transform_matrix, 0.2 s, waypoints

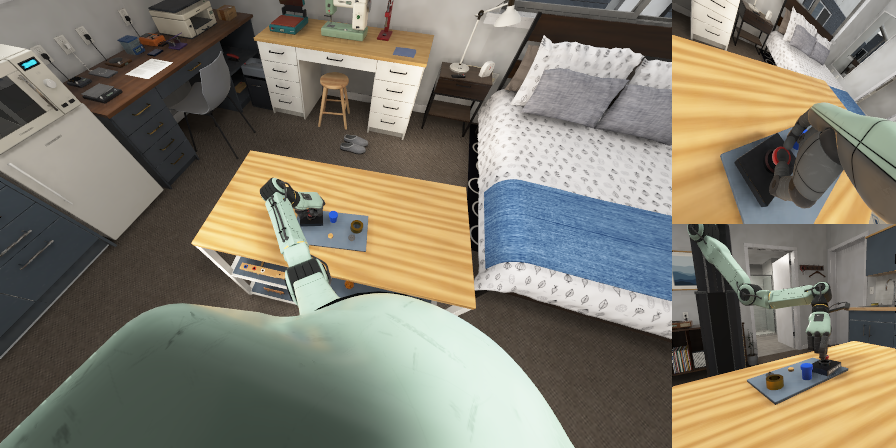R 537 446 56, -1 -1 -100, 85 -53 0, 13, tips 22 34 129, 24 77 130, 8 54 78, -13 51 69. Camera 102 57 884, 46 28 -85, 53 -85 1
matrix: 0.530 0.848 -0.009 0.537 0.848 -0.530 -0.013 0.446 -0.016 -0.001 -1.000 0.056; gripper: 0.013; thumb: 0.022 0.034 0.129; index: 0.024 0.077 0.130; middle: 0.008 0.054 0.078; ring: -0.013 0.051 0.069

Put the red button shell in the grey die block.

matrix: 0.530 0.848 -0.008 0.537 0.848 -0.530 -0.012 0.446 -0.014 0.000 -1.000 0.041; gripper: 0.000; thumb: 0.022 0.036 0.127; index: 0.023 0.074 0.129; middle: 0.008 0.053 0.078; ring: -0.013 0.050 0.069
